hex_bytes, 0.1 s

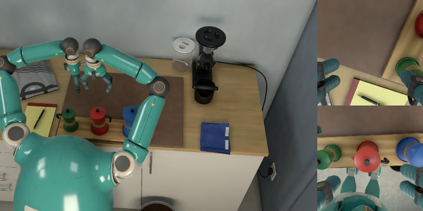R -211 1250 1095, 0 100 1, 100 0 -4, 74, tips 0 -46 145, 12 45 147, -12 45 146. L -329 1355 1212, 0 100 0, 26 0 -97, 75, tips 0 47 146, 12 -46 146, -12 -46 146. Base. Camera 1551, 3 78 63, 100 -4 0

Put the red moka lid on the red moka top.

done
